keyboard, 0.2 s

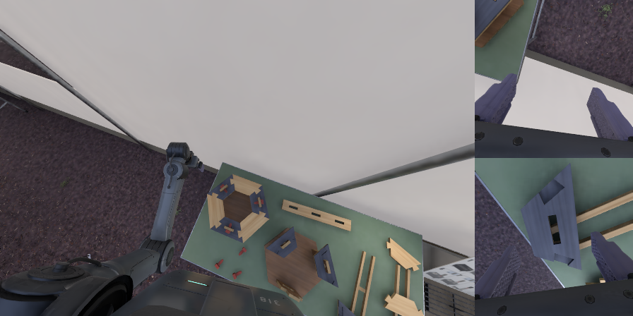R 549 926 -473, -1 100 0, 67 1 75, 94. L -230 779 245, 0 100 0, -98 0 19, 94. Base. Camera 1790, 0 93 36, 100 0 0

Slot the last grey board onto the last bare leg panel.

R> a3 f23 w1 e1
